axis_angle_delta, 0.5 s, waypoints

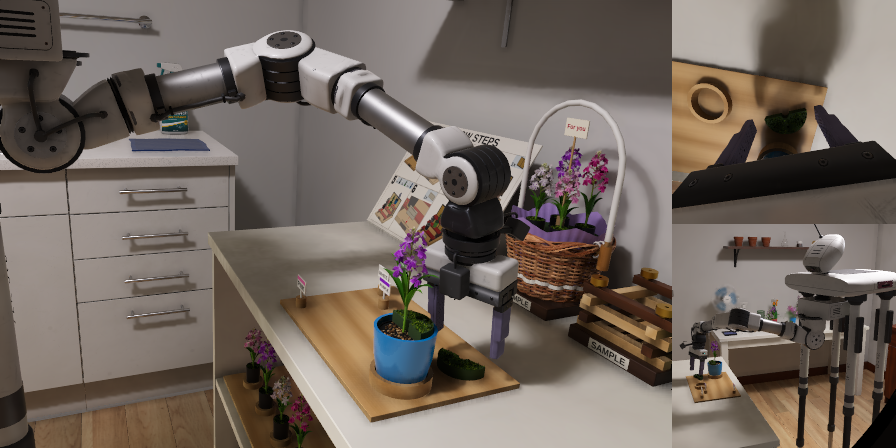R 584 -498 57, 14 0 -99, 1 -100 0, 82. Base. Camera -28 -829 398, 69 66 -28, 70 -71 6

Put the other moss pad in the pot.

position: 0.2 0.1 -2.8; rotation: 0.25 0.37 0.89 1.1
base: 0.0 0.0 0.0
